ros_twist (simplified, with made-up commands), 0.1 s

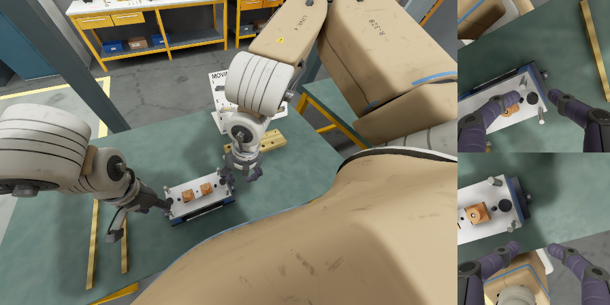R 228 -177 203, -1 0 -100, -49 -87 0, 33, tips 0 -25 146, 0 25 147. L 282 75 192, 1 0 -100, 54 84 1, 33, tips 0 25 146, 0 -24 146. Base. Head -32 55. Camera 77 -39 633, 48 -31 -82, -53 -85 0

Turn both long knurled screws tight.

right_twist: {linear: {x: 0.000, y: 0.000, z: 0.000}, angular: {x: 0.00, y: 0.00, z: 0.00}}
right_gripper: {position: 0.033}
right_thumb: {thumb_x: 0.000, thumb_y: 0.000, thumb_z: 0.000}
right_index: {index_x: 0.000, index_y: 0.000, index_z: 0.000}
left_twist: {linear: {x: -0.038, y: 0.037, z: 0.032}, angular: {x: 0.00, y: 0.00, z: 0.00}}
left_gripper: {position: 0.034}
left_thumb: {thumb_x: 0.000, thumb_y: 0.000, thumb_z: 0.000}
left_index: {index_x: 0.000, index_y: 0.000, index_z: 0.000}
cmd_vel: {linear: {x: 0.000, y: 0.000}, angular: {z: 0.00}}
head: {pan: 0.00, tilt: 0.00}
